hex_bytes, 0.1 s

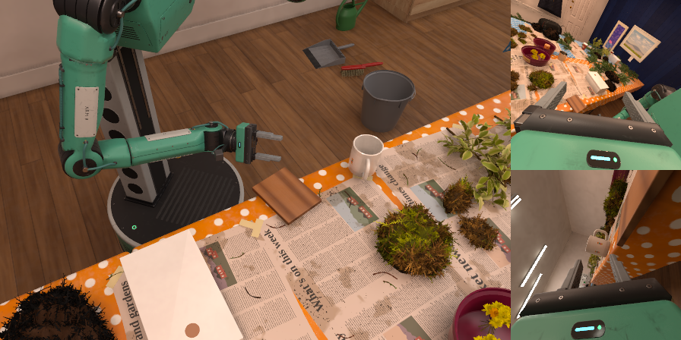R 64 846 822, 93 -12 -34, -4 90 -44, 52. L 255 388 1008, -31 21 -93, -91 -36 22, 110. Camera 888, 0 75 66, 100 0 0

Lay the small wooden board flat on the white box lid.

80A82E7FF7AC8B6872862800800800800800800000
